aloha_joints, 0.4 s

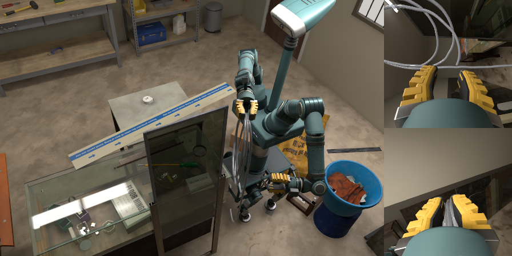R joints -52 50 4 45 16 13 150, 539 402 676, 49 87 0, 87 -49 0, 12. L joints 33 23 -38 101 90 98 -58, 441 537 343, 87 -49 0, 9 15 -98, 40. Torso joints 224. Camera 1094 1051 1498, -30 -61 -74, -90 43 2
[0.574, 0.395, -0.665, 1.768, 1.572, 1.710, -1.020, 0.46, -0.903, 0.878, 0.073, 0.778, 0.273, 0.234, 2.619, 0.13, 0.224]

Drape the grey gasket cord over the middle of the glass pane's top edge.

[0.575, 0.395, -0.665, 1.768, 1.572, 1.710, -1.020, 0.45, -0.903, 0.878, 0.073, 0.779, 0.272, 0.232, 2.616, 0.12, 0.224]
